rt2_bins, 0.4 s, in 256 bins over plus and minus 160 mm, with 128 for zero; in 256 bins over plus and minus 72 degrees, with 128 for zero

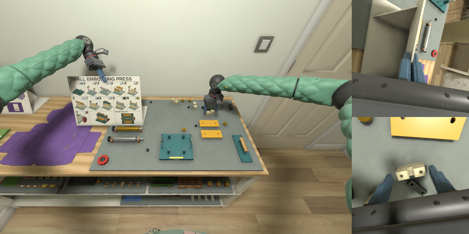R 823 -234 55, 0 -1 -100, -29 96 -1, 72. L 858 415 258, -45 -43 -78, -87 0 50, 3. Base. Camera 148 1 665, 71 0 -71, 0 -100 0

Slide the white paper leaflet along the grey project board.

0 128 128 118 128 128 129 155 128 128 127 128 128 128 156 128 128 128
